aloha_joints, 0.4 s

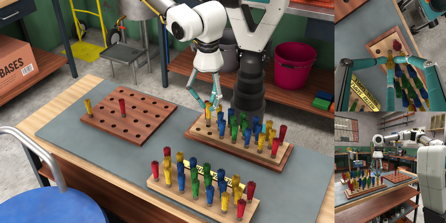R joints 123 23 -114 95 -64 77 128, 502 6 972, -1 2 -100, -43 90 2, 14, tips 0 -13 198, 11 6 199, -12 7 199. Torso joints 280. Base. Camera 1303 336 1659, -66 -40 -63, -47 88 -6
[2.155, 0.404, -1.983, 1.653, -1.117, 1.341, 2.226, 0.08, 0.000, -0.013, 0.198, 0.011, 0.006, 0.199, -0.012, 0.007, 0.199, 0.280, 0.000, 0.000, 0.000]

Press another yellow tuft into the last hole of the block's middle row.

[2.128, 0.400, -1.998, 1.663, -1.143, 1.310, 2.237, 0.07, 0.000, 0.005, 0.191, -0.014, -0.009, 0.186, 0.015, -0.007, 0.186, 0.280, 0.000, 0.000, 0.000]
